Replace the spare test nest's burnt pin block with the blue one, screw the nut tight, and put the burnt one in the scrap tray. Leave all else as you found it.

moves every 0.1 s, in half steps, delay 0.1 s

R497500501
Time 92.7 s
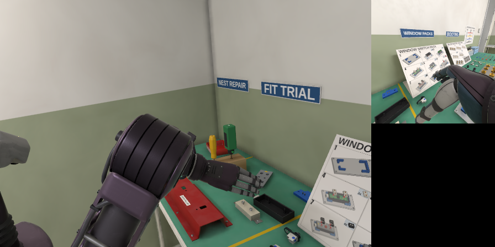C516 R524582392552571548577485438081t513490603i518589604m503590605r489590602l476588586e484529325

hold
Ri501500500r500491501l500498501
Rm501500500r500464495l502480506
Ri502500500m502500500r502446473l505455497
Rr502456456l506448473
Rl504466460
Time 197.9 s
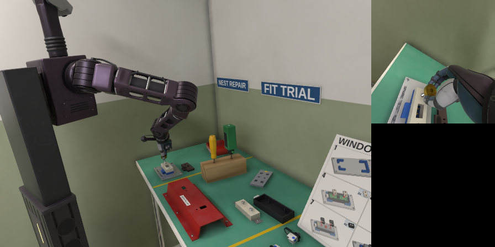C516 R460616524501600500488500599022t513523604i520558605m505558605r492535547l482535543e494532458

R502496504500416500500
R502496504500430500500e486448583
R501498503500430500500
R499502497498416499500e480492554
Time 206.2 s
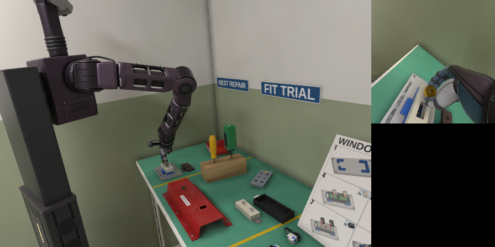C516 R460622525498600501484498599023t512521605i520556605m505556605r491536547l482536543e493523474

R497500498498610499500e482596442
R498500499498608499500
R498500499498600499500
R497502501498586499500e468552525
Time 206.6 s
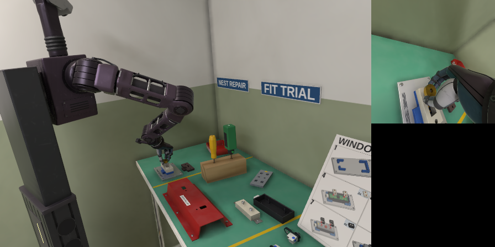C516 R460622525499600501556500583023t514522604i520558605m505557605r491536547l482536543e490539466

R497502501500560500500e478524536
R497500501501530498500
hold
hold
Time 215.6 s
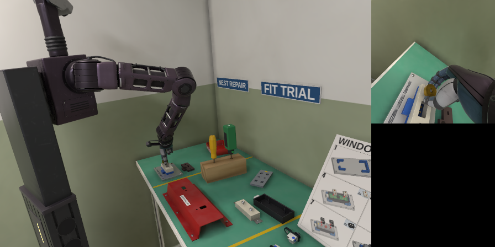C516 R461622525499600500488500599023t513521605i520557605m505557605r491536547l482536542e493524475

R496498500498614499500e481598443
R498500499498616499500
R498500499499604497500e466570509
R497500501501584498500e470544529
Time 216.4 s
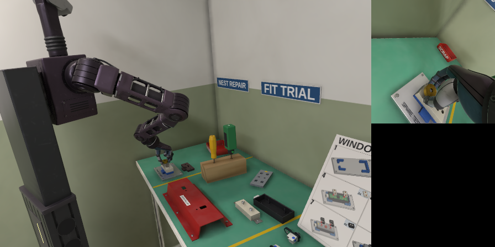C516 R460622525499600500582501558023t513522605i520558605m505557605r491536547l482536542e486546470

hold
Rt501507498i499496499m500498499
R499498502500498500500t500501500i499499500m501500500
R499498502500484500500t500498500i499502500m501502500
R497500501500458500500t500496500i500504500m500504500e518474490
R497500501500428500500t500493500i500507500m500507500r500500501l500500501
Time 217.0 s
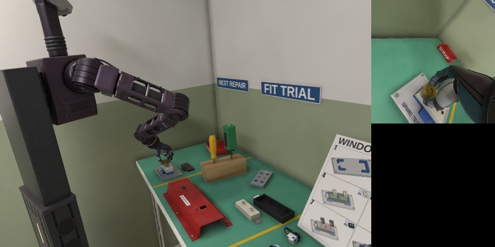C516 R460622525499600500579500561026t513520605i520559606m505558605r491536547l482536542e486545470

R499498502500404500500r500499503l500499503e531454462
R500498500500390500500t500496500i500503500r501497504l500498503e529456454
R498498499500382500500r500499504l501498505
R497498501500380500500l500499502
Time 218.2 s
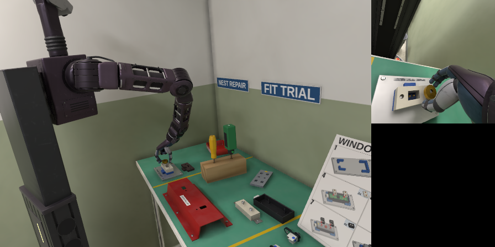C516 R460622525500600501402500520039t512513605i520565606m505565605r492534554l482533549e489526483

R499500502499382497500
R497500501499380497500
R494500501499380497500
R494500501498382499500
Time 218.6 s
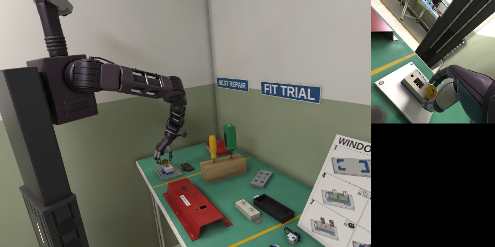C516 R461622524500600501419501441039t512513605i520565606m505565605r492534555l482533550e481533494

R494498501500380500500
R496498502500380500500
R496498502499380497500
R494500501499380497500
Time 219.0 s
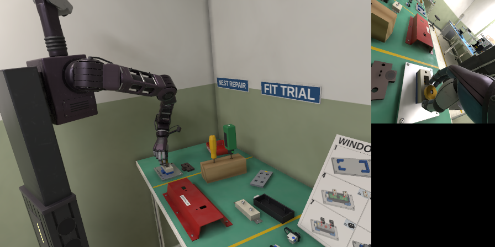C516 R461622525499600501488501401039t512513605i520565606m505565605r492534555l482533550e472531505

R496500500500382500500
R496500500500382500500e490476515
R498498499500382500500e499488506
R498498499501382498500e506490499
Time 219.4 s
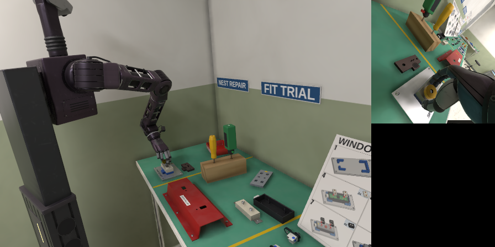C516 R460622525499600500566501425039t512513605i520565606m505565605r492534555l482533550e468526510

R498500499501382498500e518494486
R497500501500392500500e533506469
R497500501502408501500e544510457
R497500501502434501500e536512461
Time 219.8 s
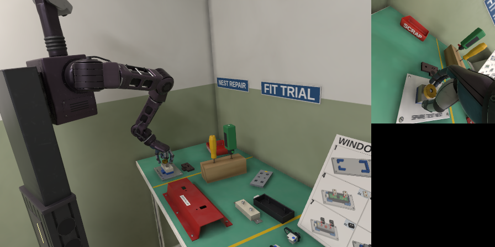C516 R460622525500600499600500497039t512513605i520565606m505565605r492534555l482533550e472525508

R497500501503466499500
hold
hold
hold
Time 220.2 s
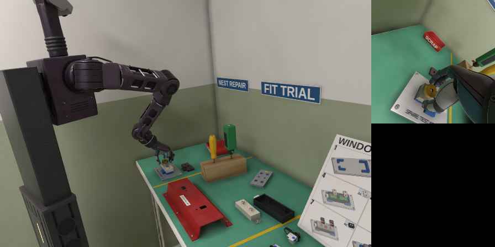C516 R460622525499600500596500527039t512513605i520565606m505565605r492534555l482533550e476526503

Rt500505500i500494500m500495500
R500498500t500512500i500487500m500488500e504504493
Rt500512500m500488500e507508488
Rt500505500m500494500
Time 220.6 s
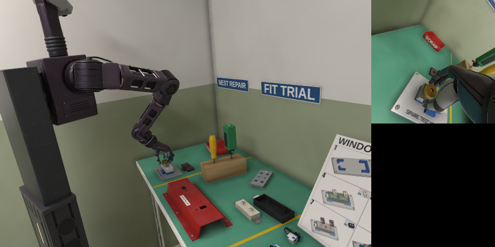C516 R460622525499600500596500527030t512518605i520560606m505560606r492534555l482533550e476527502

Rt501503499i499496499m500498499
Rt501511496i499493497m500496497r500500498l501500499
Rt502518494i498490496m500492496l501500498
Rt502519494i498489496m500491496r500500498
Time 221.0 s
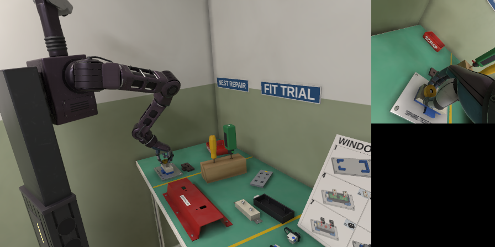C516 R461622525499600500596500527024t512520605i521557606m505557606r492534555l482533549e477527501

R498498499500502500500i498489497r500500498l500500498
R498498499500526500500r500500498l500500498
R498498499498556499500r500500498
R498498499498586499500r500500498l500500498e477510521
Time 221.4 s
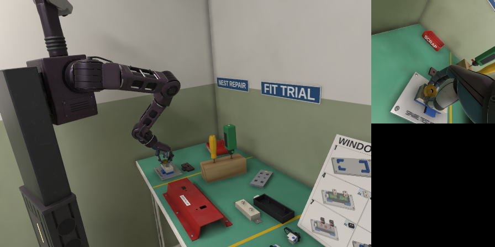C516 R461622525499600501598501521022t512521604i521556606m505556605r492534552l482533547e477528501

R497498501500604500500e468502532
R497498501500614500500r500500498l500501498e474498526
R498498499500618500500e480508516
R498498499500620500500r500501498l500501498e489512507
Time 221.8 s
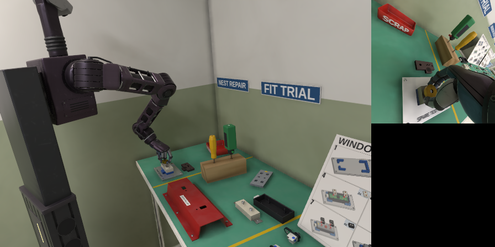C516 R461622525500600501589501454022t512521604i521556606m505556605r492534550l482534545e472530506

R498498499499618502500e499510497
R498498499499620502500
R498498499500618500500r500501498
R498498499500618500500
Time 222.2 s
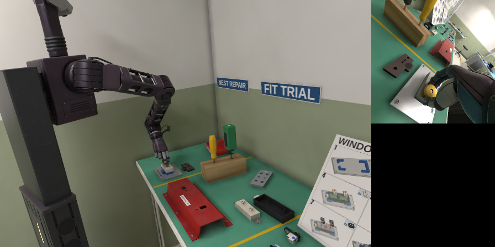C516 R460622525500600501525501403022t512521604i521556606m505556605r492535548l482535543e472532505

R498498499500618500500
R498498499500616500500e535510451
R498498499500616500500
R498498499502618501500
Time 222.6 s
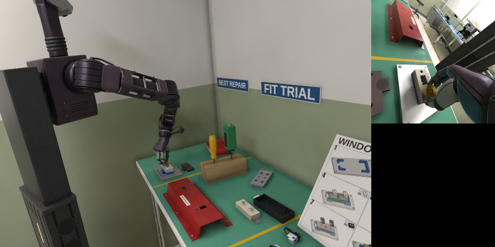C516 R460622525501600500445500416022t511521604i521556606m505556605r492536547l482535543e477536497

R498498499502618501500
R498498499502618501500t504518495
R498498499500614500500
R498498499500590500500e530486436
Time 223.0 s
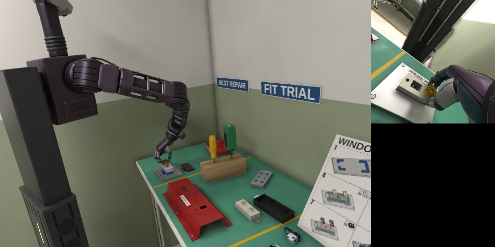C516 R460623525500600499401500484022t511521604i521556606m505557605r492536547l482535543e486537481

R498498499503560499500
R498498499503542499500
R498498499503538499500
R498498499500538500500
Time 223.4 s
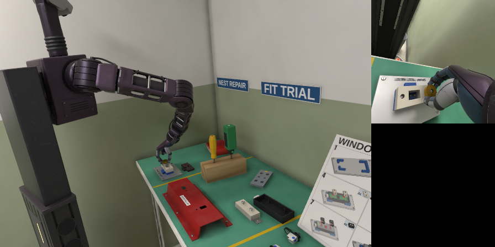C516 R460623525500600499406500534022t512522604i521556606m505557605r492536547l482535543e491534472

R498498499500540500500
R497498501501558498500
R493498500501578498500
R494496501502580501500e502434553
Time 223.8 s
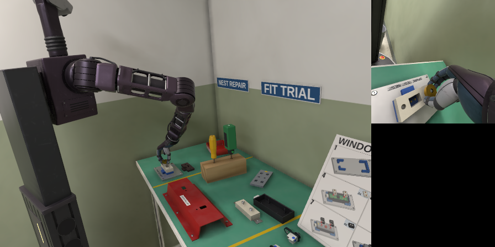C516 R460623525500600499422501563022t513522604i521556606m505557605r492536547l482535543e493531469

R497496501502562501500e498458541
R498498499499546497500e499486513
R498498499499538497500
R498498499500538500500
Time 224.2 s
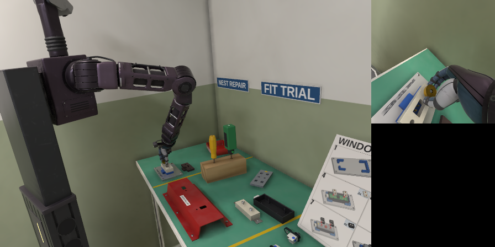C516 R460623525499600500459500591022t513521604i521556606m505556605r492536547l482535543e493523476

R498498499500538500500e501510491
R498498499500546500500e503518480
R497498501501574498500e500546462
R497498501501602498500e491582443
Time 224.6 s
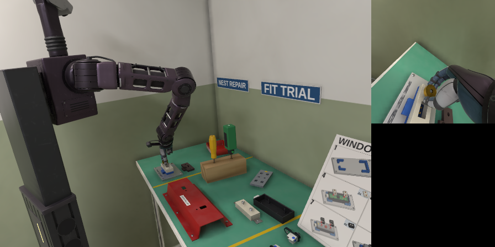C516 R460623525499600500486500599022t513521604i521556606m505556605r492536547l482535543e493525474

R498498499498616499500t503519494m500494498e478598453
R499498497500612500500
R497500498500598500500e466560517
R498500499501574498500e474534531
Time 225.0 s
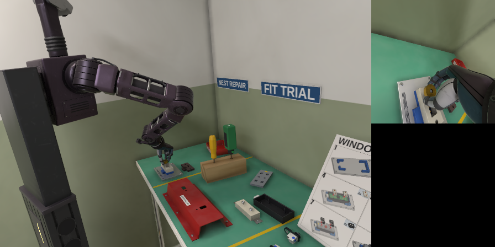C516 R460623525499600499557501582022t514521604i521556606m506556605r492536547l482535543e489541467

R497498501501542498500t502518495i498488497m499492497
hold
hold
R498500499500498500500t502516496i498490497m500493498
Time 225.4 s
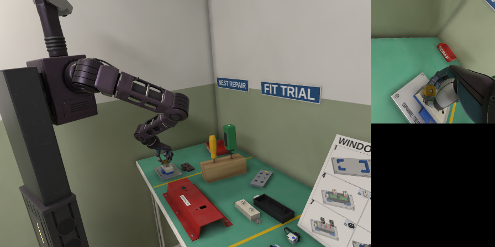C516 R460623525499600500582500558022t514522604i521556606m505556605r492536547l482535543e486546471

R498500499498492499500t501508498i499495499m500497499
R498498499498468499500t500499500i500501500m500501500
R497498501500440500500t500498500i500503500m500503500e523466482
R497500501500412500500t499496500i500504500m500505500
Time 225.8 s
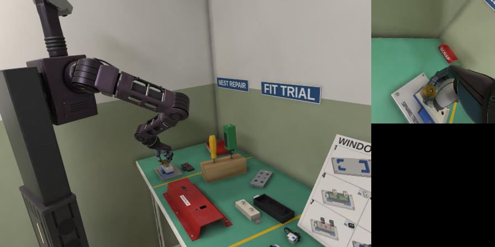C516 R460623525500600499576501564024t514521604i521557606m505557605r492536547l482535543e486545470

R497500501500394500500t499492500i499509499m500509500r500499502l500499502e530454460
R499498502500384500500t498493500i499507500m500506500r500498505l500499505e526454462
R499496502502380501500t499496500i499504500r500500504l500500504
R499498502502378501500t499500500i499500500r500499503l500500502
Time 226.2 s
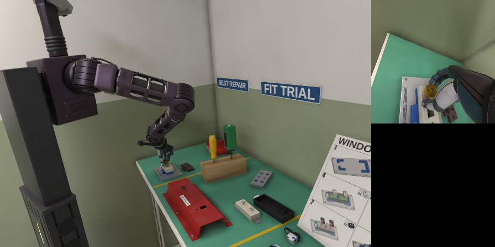C516 R460623525500600499518501598038t513514605i520565606m505565605r492535549l482534545e492536464

R496498502499378502500r500500502l500500501
R498498503499380502500l500500501
R498496503500382500500r500500502e482470578
R497496501500380500500l500500501e478498562
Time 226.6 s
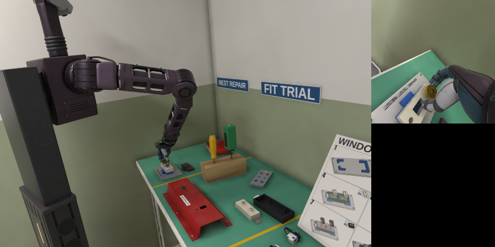C516 R460623525500600500440500580039t513514605i520565606m505565605r492534552l481534547e493525474

R497498498498380499500r500500502l500500501e475524548
R499500497498380499500r500500502l501499502e471542539
R499500497498380499500e465552537
R500500500499380497500
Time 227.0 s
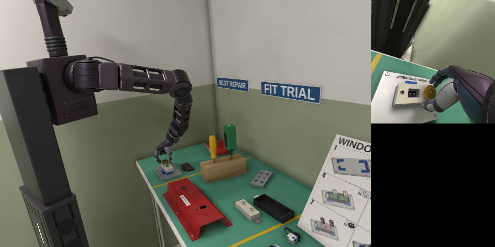C516 R460622525500600501400500508039t512514605i519565606m505565605r492534555l482534549e488528484

R497500501499380497500
R496500502499382497500
R496500502498382499500
R497498501499382497500
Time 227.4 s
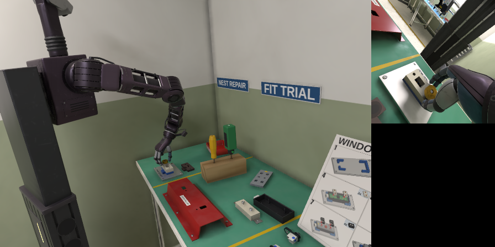C516 R460623525500600501427501432039t512514605i519565606m505565605r492534555l482533550e479533496

R497498501499380497500
R497498501499380497500
R496498500498380499500
R496498500500380500500
